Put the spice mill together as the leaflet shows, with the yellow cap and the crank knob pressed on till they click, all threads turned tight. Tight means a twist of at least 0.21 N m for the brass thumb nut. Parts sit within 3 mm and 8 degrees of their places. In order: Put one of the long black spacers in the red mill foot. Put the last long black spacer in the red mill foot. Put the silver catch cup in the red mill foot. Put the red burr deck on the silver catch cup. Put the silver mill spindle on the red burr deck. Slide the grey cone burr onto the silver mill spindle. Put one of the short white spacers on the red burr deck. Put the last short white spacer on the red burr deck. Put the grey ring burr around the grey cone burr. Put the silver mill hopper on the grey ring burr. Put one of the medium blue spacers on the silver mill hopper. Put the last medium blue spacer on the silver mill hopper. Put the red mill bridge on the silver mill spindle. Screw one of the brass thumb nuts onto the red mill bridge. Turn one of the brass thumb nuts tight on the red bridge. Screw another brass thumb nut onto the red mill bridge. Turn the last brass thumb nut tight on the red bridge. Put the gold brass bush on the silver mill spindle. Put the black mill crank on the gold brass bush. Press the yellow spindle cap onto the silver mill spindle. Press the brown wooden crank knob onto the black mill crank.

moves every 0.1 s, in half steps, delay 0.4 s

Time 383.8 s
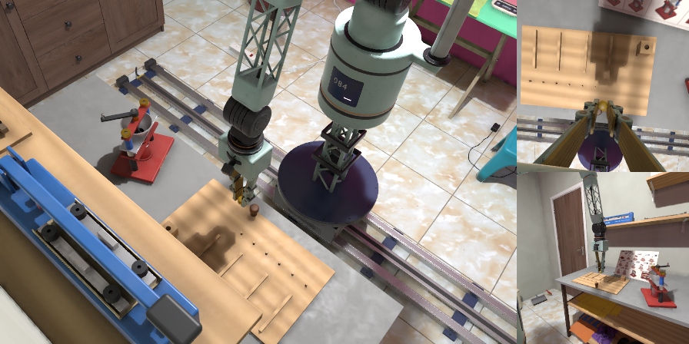C553 R507777436501600499428501569021e533582471

R401456571504518502500
R403456571504520502500
R403454571504520502500
R403454571502518502500
R403454571502518502500
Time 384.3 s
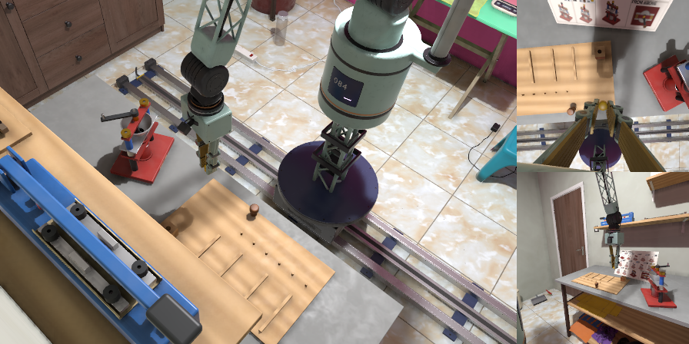C553 R481764455501600499441502581021e522575491

R403456569502518502500
R403454569504520502500
R403456571504520502500
R408462567502518502500
R416474559502514502500
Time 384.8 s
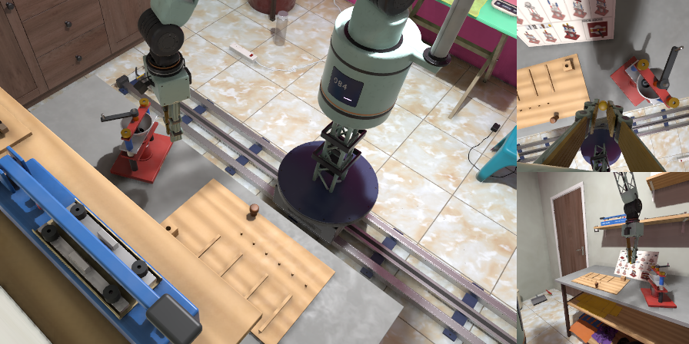C553 R453750475501600498457502590021e512571513

R436500544502510504500
R459528529502506504500
R482536513
R494528504
R500514498
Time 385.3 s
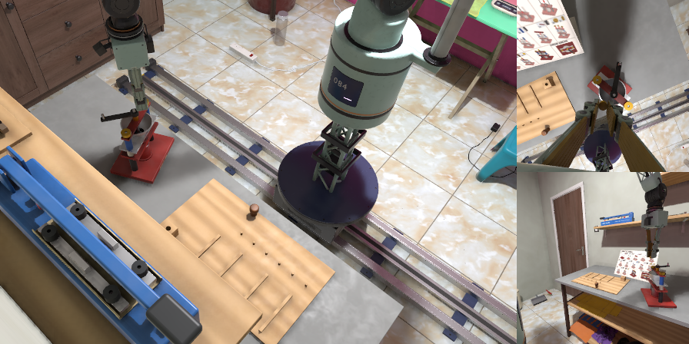C553 R431741491502600499471502596021e506572524

R500508498
hold
hold
hold
R500502500
